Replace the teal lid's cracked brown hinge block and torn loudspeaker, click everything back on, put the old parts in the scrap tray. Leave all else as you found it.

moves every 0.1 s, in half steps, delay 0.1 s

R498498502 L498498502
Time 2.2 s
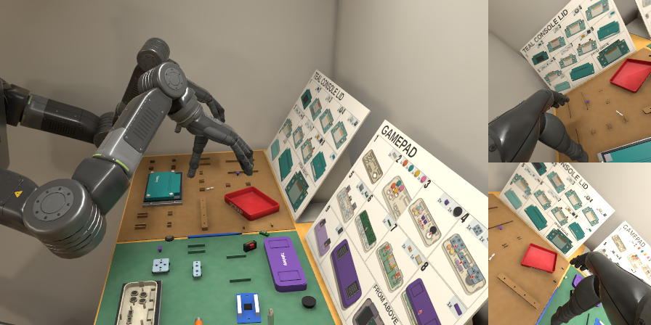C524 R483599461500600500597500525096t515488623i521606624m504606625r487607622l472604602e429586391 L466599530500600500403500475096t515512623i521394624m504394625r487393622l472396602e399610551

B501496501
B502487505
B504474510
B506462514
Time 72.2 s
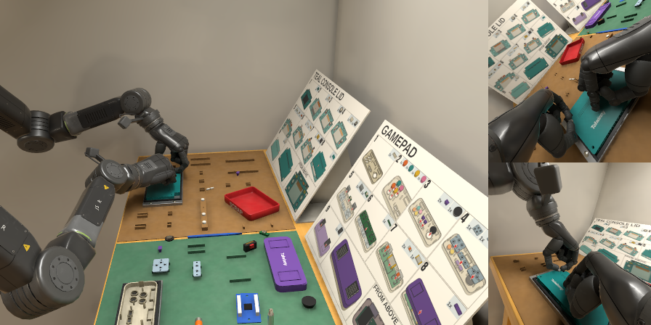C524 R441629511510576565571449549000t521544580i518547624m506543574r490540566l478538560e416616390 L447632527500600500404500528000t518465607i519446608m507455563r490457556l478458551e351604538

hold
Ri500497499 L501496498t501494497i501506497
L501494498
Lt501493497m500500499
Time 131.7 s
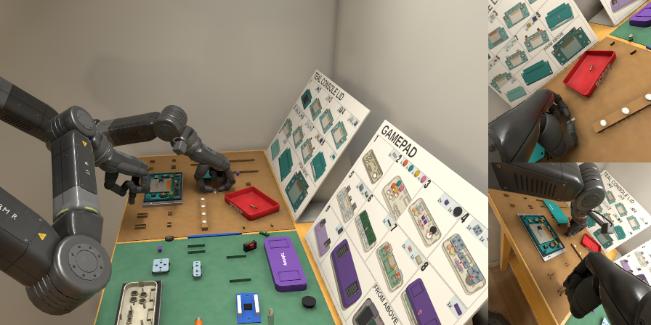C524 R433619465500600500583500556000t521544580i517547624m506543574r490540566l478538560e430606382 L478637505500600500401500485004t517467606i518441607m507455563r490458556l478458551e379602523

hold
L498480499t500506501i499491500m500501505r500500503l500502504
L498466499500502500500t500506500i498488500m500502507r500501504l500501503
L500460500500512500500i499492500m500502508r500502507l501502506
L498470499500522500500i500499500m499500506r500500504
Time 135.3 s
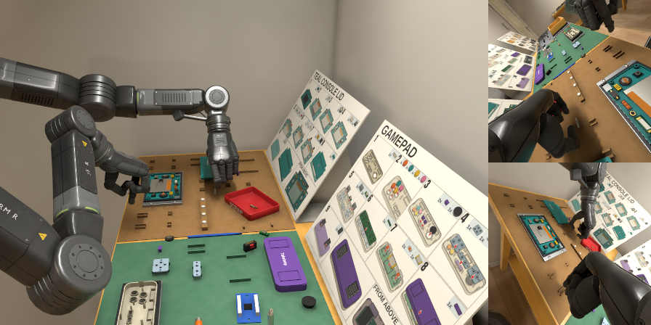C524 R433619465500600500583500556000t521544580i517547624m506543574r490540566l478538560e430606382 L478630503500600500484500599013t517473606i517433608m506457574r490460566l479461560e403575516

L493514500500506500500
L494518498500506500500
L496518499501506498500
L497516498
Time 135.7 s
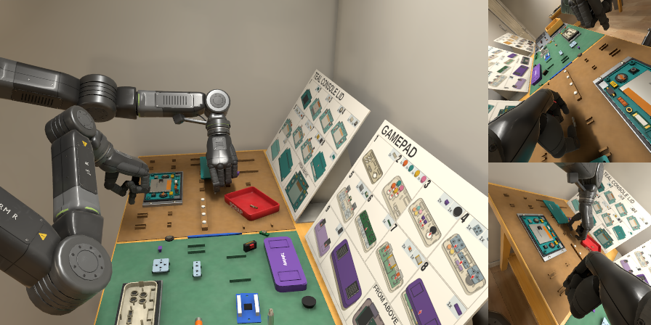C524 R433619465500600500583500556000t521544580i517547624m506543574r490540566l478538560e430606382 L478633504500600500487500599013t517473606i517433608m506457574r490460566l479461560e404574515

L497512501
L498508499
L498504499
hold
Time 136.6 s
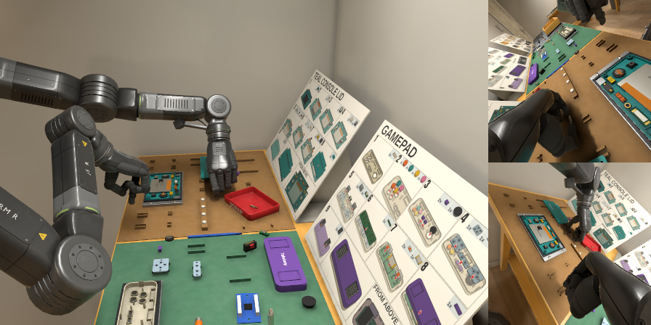C524 R433619465500600500583500556000t521544580i517547624m506543574r490540566l478538560e430606382 L478636504500600500489500599009t517470606i518436608m506457574r490460566l479461560e405574513

Lt500502499i500502499
Lt500499498i500504498m500500498r500500498l500500498
Lm500500497r500500497
Lt501496499i501503499m500500497l500500497
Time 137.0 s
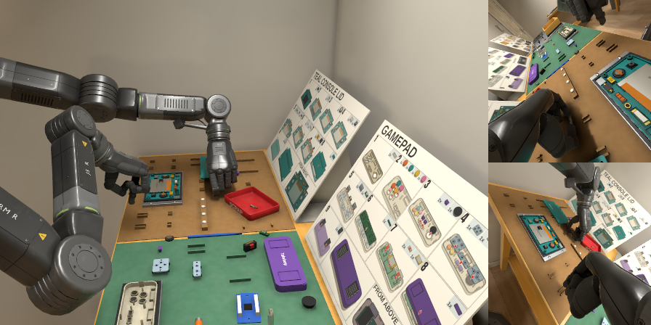C524 R433619465500600500583500556000t521544580i517547624m506543574r490540566l478538560e430606382 L478636504500600500489500599008t517470606i518438608m506457574r490460566l479461559e405574513

Lt501496499i501505499m500500497r500500497
Li501505498m500500497r500500497l501500498
Lm500500497l501499498
Lt500496498m500500497r500500497l501499498
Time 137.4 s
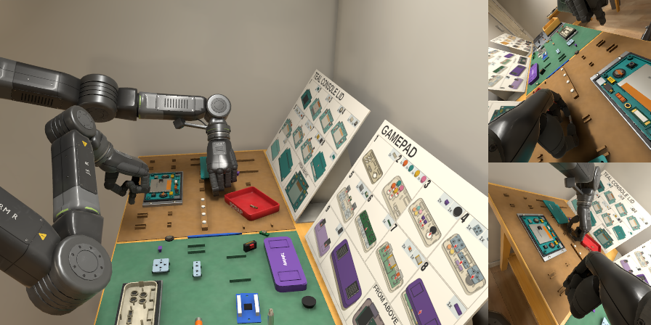C524 R433619465500600500583500556000t521544580i517547624m506543574r490540566l478538560e430606382 L478636504500600500489500599007t518469607i518438608m506457569r490460562l479460556e405574513

L497492501
L496480499m500500497r500499497l500500498
L494466501
L486458507500498500500m500500497r500499498l500500498
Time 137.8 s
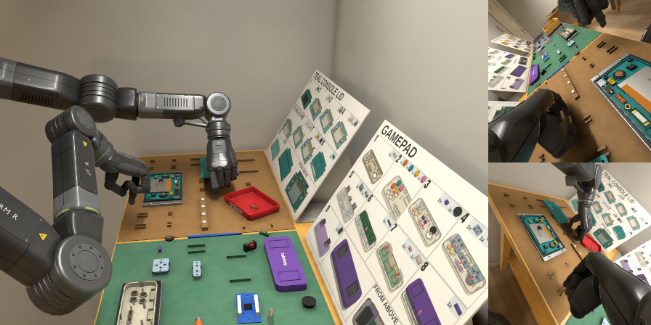C524 R433619465500600500583500556000t521544580i517547624m506543574r490540566l478538560e430606382 L478634504500600500489500599007t518469607i518438608m506457566r490459559l479460553e405574514

L465456520e459522557
L441462535m500499498r499499498l500499498e437534576
L421472546499498502500
L414484549499496502500
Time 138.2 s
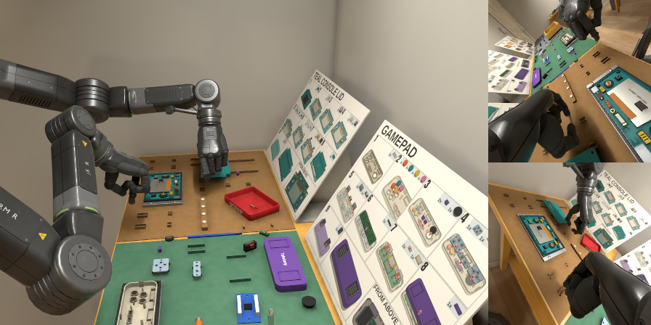C524 R433619465500600500583500556000t521544580i517547624m506543574r490540566l478538560e430606382 L470626508500600501488499599007t518469607i518438608m506456563r490459557l479459551e397579525

L420494547m500499499r500498499
L429504541500498500500
L444514533
L460520524499498502500
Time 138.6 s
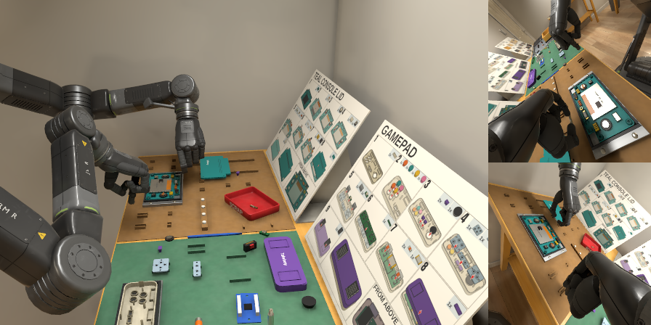C524 R433619465500600500583500556000t521544580i517547624m506543574r490540566l478538560e430606382 L457626517500600501486499599008t518469607i518438608m506455563r490457556l478459551e381586537

L478520512
L491518503
hold
hold
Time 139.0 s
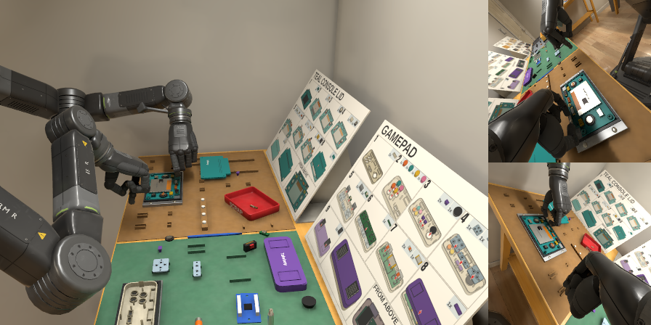C524 R433619465500600500583500556000t521544580i517547624m506543574r490540566l478538560e430606382 L451630520500600500485500599008t518469607i518438608m506455562r490457556l478459551e376588539

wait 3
L499498497
L501498496
hold
hold
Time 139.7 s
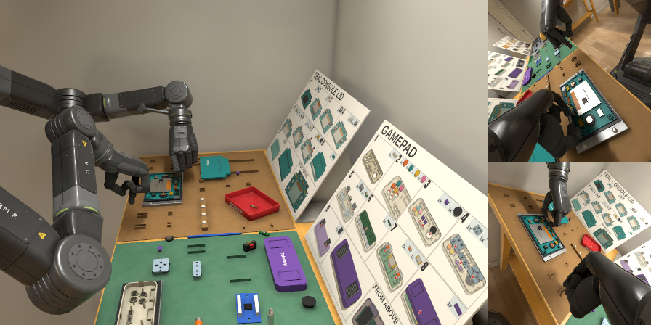C524 R433619465500600500583500556000t521544580i517547624m506543574r490540566l478538560e430606382 L451631520499600500485500599008t518469607i518438608m506455562r490457556l478459551e376589539

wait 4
L498502499
L498508499501498498500
L497512498
L497510498
L498506499
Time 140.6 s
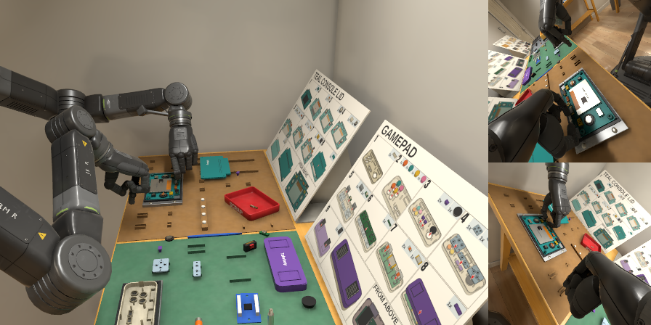C524 R433619465500600500583500556000t521544580i517547624m506543574r490540566l478538560e430606382 L451632520500600500484500599008t518469607i518438608m506455562r490457556l478459551e375589539

L498502499
L498500499
hold
hold
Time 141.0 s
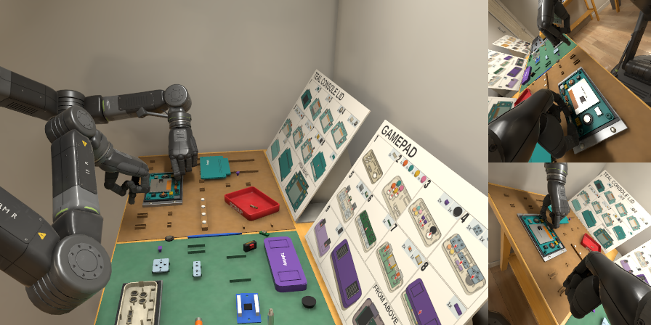C524 R433619465500600500583500556000t521544580i517547624m506543574r490540566l478538560e430606382 L451633520500600500484500599008t518469607i518438608m506455562r490457556l478459551e375590539

hold
Lt500498499i500502499
Lt500501500i500501500
Li500499500
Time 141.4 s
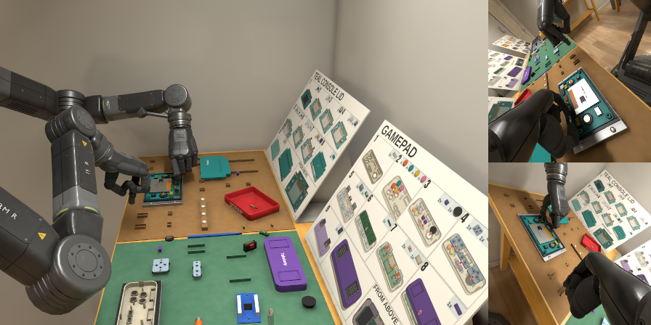C524 R433619465500600500583500556000t521544580i517547624m506543574r490540566l478538560e430606382 L451633520500600500484500599008t518469607i518438608m506455562r490457556l478459551e375590539

Lt500502500i500498500
hold
hold
L499496497
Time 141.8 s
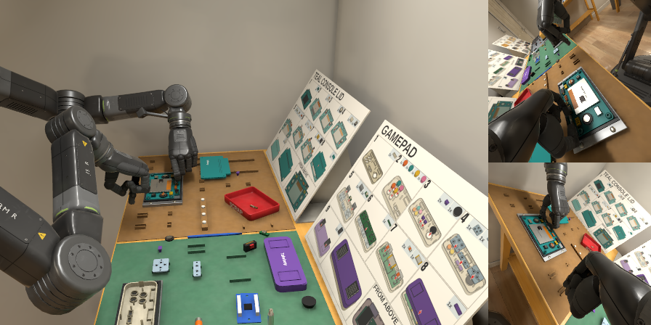C524 R433619465500600500583500556000t521544580i517547624m506543574r490540566l478538560e430606382 L451633520500600500484500599010t518471607i518437607m506455562r490457556l478459551e375590539

L499492497i500498501
L499486497
L499480497m500501504r500501502l500501502
L499476497t500499500m500502507r500502506l500502505
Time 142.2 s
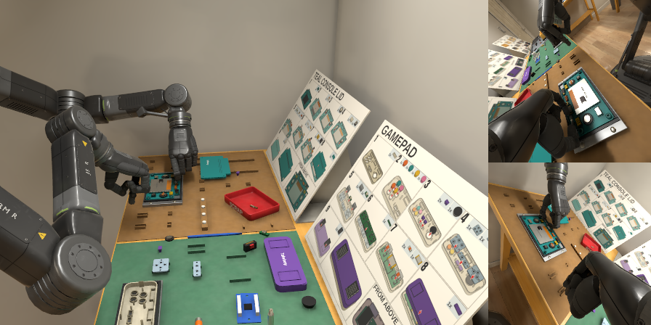C524 R433619465500600500583500556000t521544580i517547624m506543574r490540566l478538560e430606382 L451632520500600500484500599012t518471607i518435608m506455562r490457556l478459551e375589539

L499474497m500502508r500502504
L498478499m500500506r500503504
Lm500499505r500502504l501501503
hold
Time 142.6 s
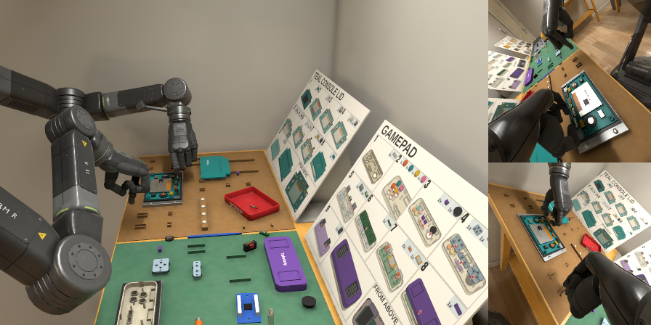C524 R433619465500600500583500556000t521544580i517547624m506543574r490540566l478538560e430606382 L451628520500600501484499599010t518471607i518435608m506457570r490459561l478461555e375588540

Ll501501502
Lm500500501r500500502l500500502
hold
L498496496r500499501
Lr500499501
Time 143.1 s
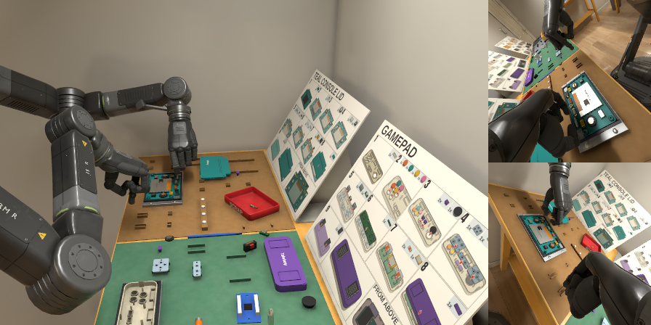C524 R433619465500600500583500556000t521544580i517547624m506543574r490540566l478538560e430606382 L451628520500600500484500599010t518470607i518435608m506456574r490461565l478462559e375588540

hold
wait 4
L499496497500494500500t500500499i500501499
L498494496500486500500t500496498i500505498m500500499r500500499l501499499
L495494497500478500500t500498500i500503500m500500501r500500501l500499500
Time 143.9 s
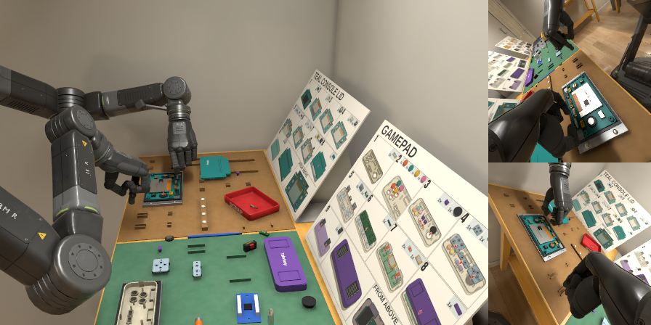C524 R433619465500600500583500556000t521544580i517547624m506543574r490540566l478538560e430606382 L451628520500600500483500599010t518470607i518435608m506456574r490460566l478461559e375588540

L492494494500470500500t500497499i500503499m500501500r500500499
L490494493500464500500t501492497i501507497m500500498r500500498l500500498
L490494493500460500500t500501500i500501500m500499500r499500500l500500501
L489496491498458499500t500497499i501505499m500499499r500500499l501500499
